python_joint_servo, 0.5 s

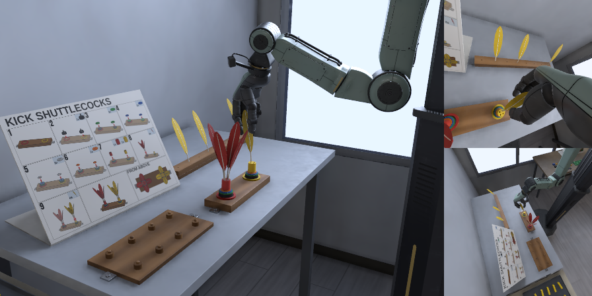R joints -43 -3 120 -15 -104 48, 378 242 1002, -30 7 -95, 93 -17 -31, 28, tips 20 32 149, 31 80 150, 8 79 150, -13 48 79. Torso joints 832. Base. Camera -632 945 1344, 81 -49 -31, -52 -85 1
arm.servo_j([-0.742, -0.052, 2.090, -0.263, -1.818, 0.835])
arm.gripper.move(0.028)
arm.move_thumb(0.020, 0.032, 0.149)
arm.move_index(0.031, 0.080, 0.150)
arm.move_middle(0.008, 0.079, 0.150)
arm.move_ring(-0.013, 0.048, 0.079)
torso.move(0.832)
base.move(0.000, 0.000, 0.000)

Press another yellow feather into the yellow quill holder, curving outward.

arm.servo_j([-0.759, -0.005, 2.197, -0.350, -1.909, 0.781])
arm.move_thumb(0.020, 0.032, 0.148)
